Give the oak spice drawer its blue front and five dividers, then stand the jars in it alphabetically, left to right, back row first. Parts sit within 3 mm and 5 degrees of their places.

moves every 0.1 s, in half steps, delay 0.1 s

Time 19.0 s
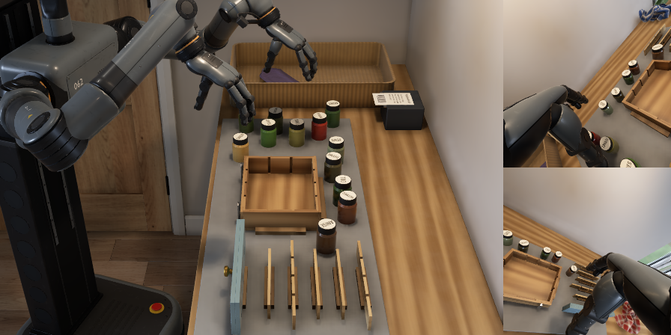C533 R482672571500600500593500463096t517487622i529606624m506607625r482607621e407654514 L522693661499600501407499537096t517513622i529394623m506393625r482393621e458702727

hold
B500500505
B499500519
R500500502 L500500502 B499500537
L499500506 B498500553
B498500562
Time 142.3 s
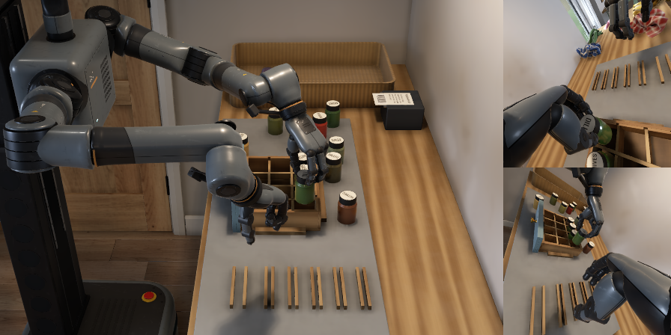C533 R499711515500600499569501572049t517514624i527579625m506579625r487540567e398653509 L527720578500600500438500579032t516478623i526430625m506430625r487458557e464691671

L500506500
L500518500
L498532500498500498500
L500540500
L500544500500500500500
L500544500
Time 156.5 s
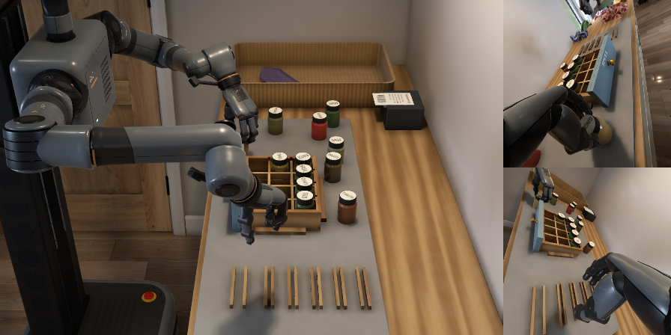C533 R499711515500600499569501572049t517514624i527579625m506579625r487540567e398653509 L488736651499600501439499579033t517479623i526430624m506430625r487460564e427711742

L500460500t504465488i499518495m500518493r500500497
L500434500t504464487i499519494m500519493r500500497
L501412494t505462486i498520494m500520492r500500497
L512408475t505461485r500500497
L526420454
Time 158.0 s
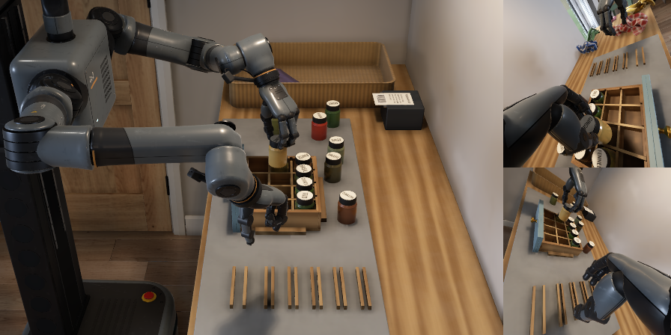C533 R499711515500600499569501572049t517514624i527579625m506579625r487540567e398653509 L513715608499600501439498579032t516478623i526431625m506430625r487458557e462698704

L502524498
hold
hold
L500500500
hold
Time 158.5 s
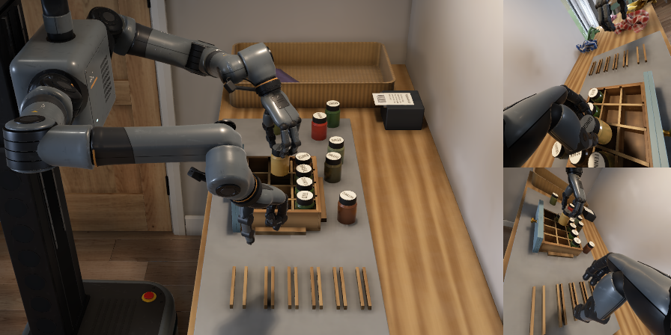C533 R499711515500600499569501572049t517514624i527579625m506579625r487540567e398653509 L513719607500600501439499579032t516478623i526431625m506430625r487458557e462700703

L500500502
hold
hold
hold
L498510500502498500500
L498522500502498498500
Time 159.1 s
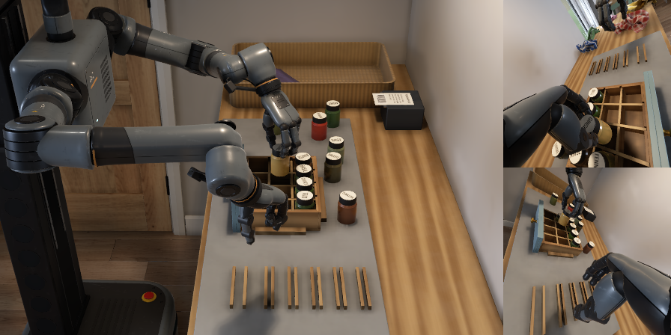C533 R499711515500600499569501572049t517514624i527579625m506579625r487540567e398653509 L513720608500600501438499579032t516478623i526431625m506430625r487458557e461700703

L500532500502500498500
L500540500
L500546500
L500546500
L500536500
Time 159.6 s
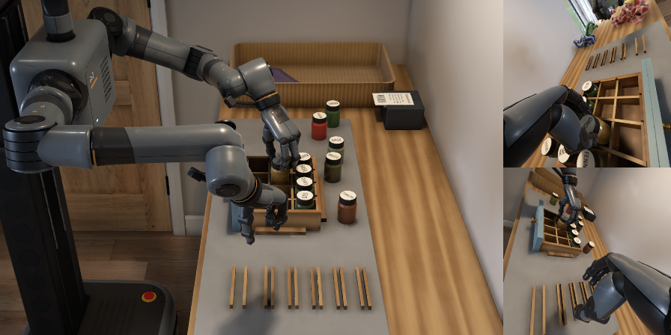C533 R499711515500600499569501572049t517514624i527579625m506579625r487540567e398653509 L513730607500600502438499579032t516478623i526431625m506430625r487458557e460704704

L500522500
L500512500
L500506500t506461485r500499500
hold
hold
Lt503479495i499511498m500511497
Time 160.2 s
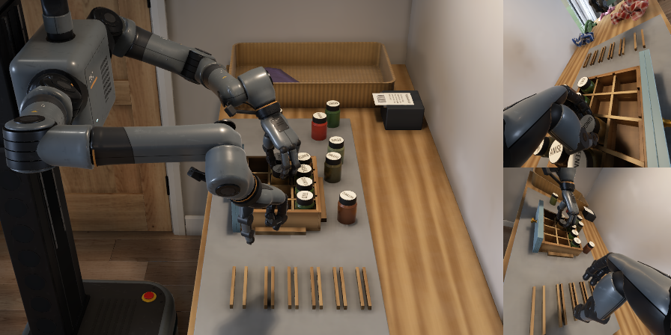C533 R499710515500600499569501572049t517514624i527579625m506579625r487540567e398653509 L513735607501600502438499579032t517478623i526431625m506430625r486457557e458706704

Lt499500500i500501500m500501500r500501500
L500500502t500501500i500499500m500499500
L500500502t500501500i500499500m500499500
L500496502t500501500i500498500m500498500
L500488500t500502500i500498500m500498500
L500474500t500507499i501492499m500492499r500501504
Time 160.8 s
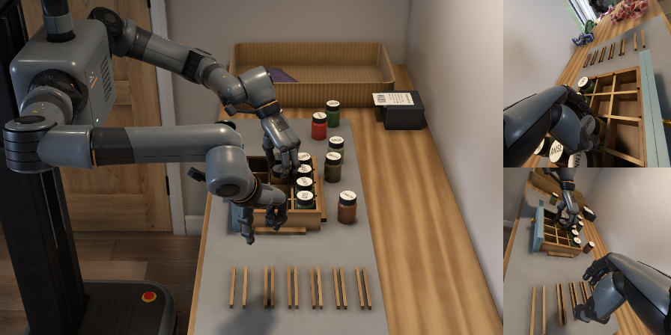C533 R499711515500600499569501572049t517514624i527579625m506579625r487540567e398653509 L513734608500600502438499579038t516482624i526428625m506427625r487458557e458706704

L500462504t500506499m500493499r500501505
L510458525t500503500i500495500m500496500r500501505
L524460548r500501506
L536476569t501499500m500501500
L543494586i500501500r500500503
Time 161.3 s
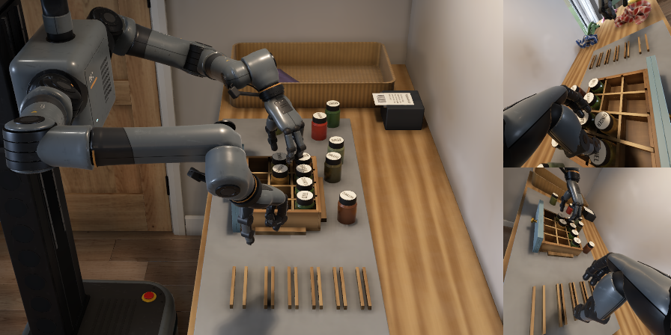C533 R499711515500600499569501572049t517514624i527579625m506579625r487540567e398653509 L517725615501600502438499579050t516487623i527420625m506420625r487460564e459702707

L544504592t500499500
L544504590498502502500r500500501
L544502590
L546504590
L546504590
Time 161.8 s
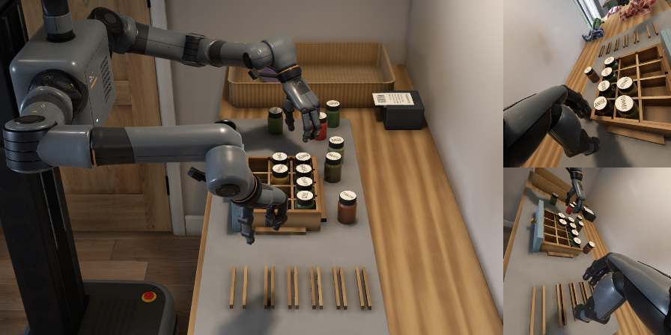C533 R499711515500600499569501572049t517514624i527579625m506579625r487540567e398653509 L529725640500600501439499579048t517486623i526421625m506421625r487460567e455701719

L544504592
L544502592
L544502590
L545504588500502500500
L544504590
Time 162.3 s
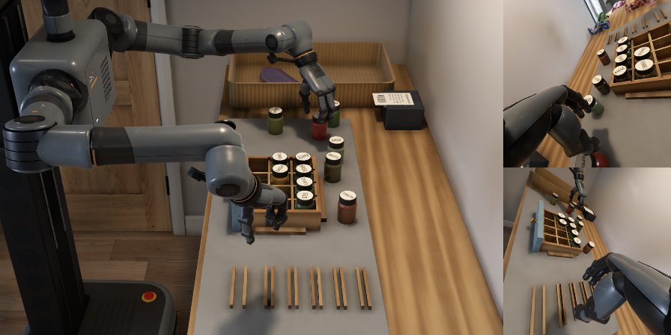C533 R499710515500600499569501572049t517514624i527579625m506579625r487540567e398653509 L542726665500600501439499579048t517486623i526421625m506421625r487460567e453697726

L544504590
L544502590
L545502586500500500500
L539504578
L527510555
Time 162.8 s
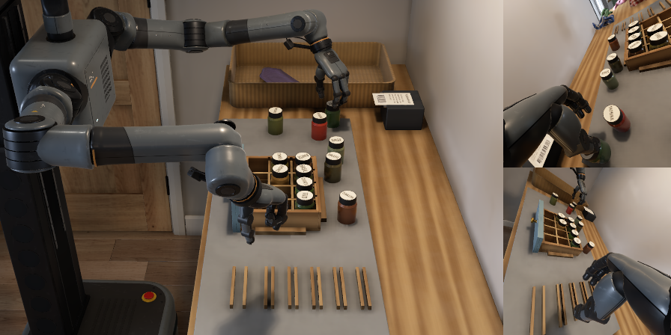C533 R499710516500600499569501572049t517514624i527579625m506579625r487540567e398653509 L554727690499600500440500580048t517486623i526421625m506421625r487460567e455692726

L515514531
L507510515
hold
hold
hold
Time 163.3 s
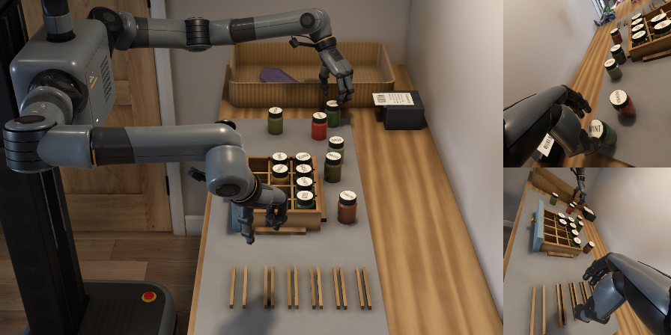C533 R499710515500600499569501572049t517514624i527579625m506579625r487540567e398653509 L557730696500600500440499580048t517486623i526421625m506421625r487460567e457690724

hold
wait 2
L498514502t500502500i500498500m500498500
L498528502
L498534502e498508502
L500530502e498504502
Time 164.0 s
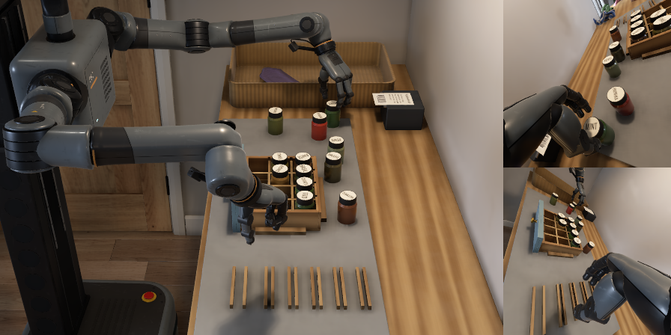C533 R499710515500600499569501572049t517514624i527579625m506579625r487540567e398653509 L557734696500600501439499580051t516487623i527420625m506419625r487460567e457691724

L500518502
hold
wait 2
Lt500494500i500505500m500505500
hold
Li500505500m500505500
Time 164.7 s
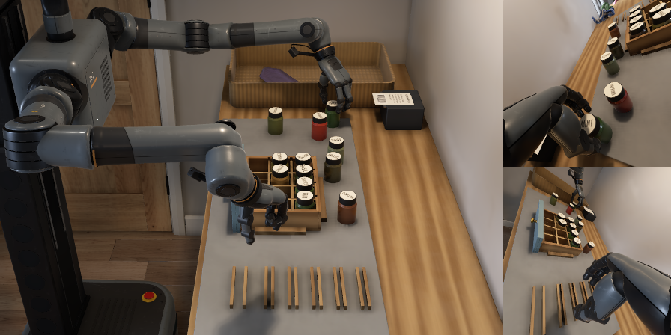C533 R499711515500600499569501572049t517514624i527579625m506579625r487540567e398653509 L557737697500600501439499580050t517486623i527420625m506420625r487460567e457692724

Lt500496500i500505500m500505500
Lt500497500i500505500m500505500
Lt500497500i500505500m500505500
Lt500501500i500501500m500505500
Lt501493499i500504499m500503499
